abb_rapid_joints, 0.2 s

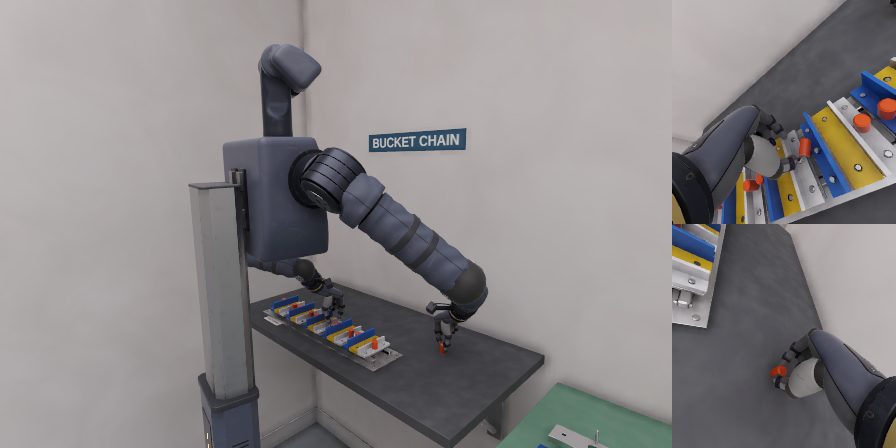R joints 45 28 -77 66 90 -36 -53, 529 -89 25, 1 3 -100, 33 94 3, 5, tips 15 33 124, 17 60 126, 7 45 63, -10 42 56, -22 42 51. L joints -17 43 -40 123 -20 -65 74, 315 214 57, 3 0 -100, -98 -19 -3, 17, tips 16 -25 124, 15 -70 125, 6 -43 74, -10 -40 66, -21 -39 60. Torso joints 914. Base. Camera -322 -890 617, 50 85 -18, 86 -51 -2
T_ROB_R: MoveAbsJ [44.8,28.4,-77.0,65.8,89.8,-36.1,-52.7], vmax, fine, tool0;
T_ROB_R: g_MoveTo 4.8;
T_ROB_R: Set_thumb [15.3,32.7,124.1];
T_ROB_R: Set_index [16.8,60.0,125.5];
T_ROB_R: Set_middle [6.7,45.2,63.0];
T_ROB_R: Set_ring [-9.7,42.1,55.9];
T_ROB_R: Set_little [-22.1,42.1,50.7];
T_ROB_L: MoveAbsJ [-17.5,42.7,-40.3,122.5,-19.7,-64.9,73.5], vmax, fine, tool0;
T_ROB_L: g_MoveTo 16.9;
T_ROB_L: Set_thumb [15.6,-24.6,124.1];
T_ROB_L: Set_index [14.9,-69.7,125.4];
T_ROB_L: Set_middle [5.8,-43.3,74.1];
T_ROB_L: Set_ring [-10.1,-40.0,66.4];
T_ROB_L: Set_little [-21.2,-38.7,59.9];
Set_torso [914.0];
Set_base [0.0,0.0,0.0];

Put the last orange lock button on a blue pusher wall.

T_ROB_R: MoveAbsJ [44.8,28.3,-77.0,65.7,89.7,-36.1,-52.6], vmax, fine, tool0;
T_ROB_R: g_MoveTo 0.0;
T_ROB_R: Set_thumb [18.3,46.8,119.1];
T_ROB_R: Set_index [18.6,45.0,120.3];
T_ROB_R: Set_middle [6.7,45.3,63.1];
T_ROB_R: Set_ring [-10.7,43.1,55.9];
T_ROB_R: Set_little [-21.8,42.1,50.6];
T_ROB_L: MoveAbsJ [-17.6,42.7,-40.3,122.1,-19.9,-64.5,73.7], vmax, fine, tool0;
T_ROB_L: g_MoveTo 17.4;
T_ROB_L: Set_thumb [15.3,-25.2,124.1];
T_ROB_L: Set_index [14.6,-69.6,125.4];
T_ROB_L: Set_middle [5.7,-43.2,74.1];
T_ROB_L: Set_ring [-10.2,-40.0,66.3];
T_ROB_L: Set_little [-20.9,-38.7,59.9];
